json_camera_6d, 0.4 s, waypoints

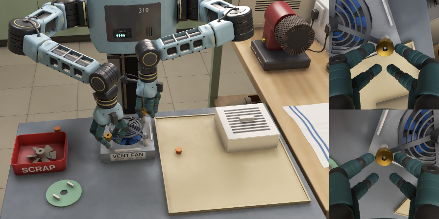R -166 89 1338, 0 80 60, 86 -31 41, 29, tips 18 -23 131, 19 23 132, -19 17 130, -19 -17 130. L -53 7 1449, -1 79 61, 29 -58 76, 29, tips 18 23 131, 19 -21 131, -19 -11 128, -19 12 128. Base. Camera 977, 0 -79 -61
{"right": {"position": [-0.166, 0.089, 1.338], "rotation": [-0.511, -0.521, 0.684, 0.860, -0.307, 0.409], "gripper": 0.029, "thumb": [0.018, -0.023, 0.131], "index": [0.019, 0.023, 0.132], "middle": [-0.019, 0.017, 0.130], "ring": [-0.019, -0.017, 0.130]}, "left": {"position": [-0.053, 0.007, 1.449], "rotation": [-0.957, -0.181, 0.226, 0.289, -0.580, 0.762], "gripper": 0.029, "thumb": [0.018, 0.023, 0.131], "index": [0.019, -0.021, 0.131], "middle": [-0.019, -0.011, 0.128], "ring": [-0.019, 0.012, 0.128]}, "base": [0.000, 0.000, 0.000]}

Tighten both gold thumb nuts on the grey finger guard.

{"right": {"position": [-0.157, 0.079, 1.351], "rotation": [-1.000, -0.008, 0.009, 0.012, -0.607, 0.795], "gripper": 0.036, "thumb": [0.018, -0.025, 0.131], "index": [0.019, 0.026, 0.131], "middle": [-0.019, 0.024, 0.131], "ring": [-0.019, -0.025, 0.131]}, "left": {"position": [-0.058, -0.005, 1.462], "rotation": [-0.747, 0.399, -0.532, -0.665, -0.454, 0.593], "gripper": 0.035, "thumb": [0.018, 0.026, 0.131], "index": [0.019, -0.026, 0.131], "middle": [-0.019, -0.025, 0.131], "ring": [-0.019, 0.025, 0.130]}, "base": [0.000, 0.000, 0.000]}
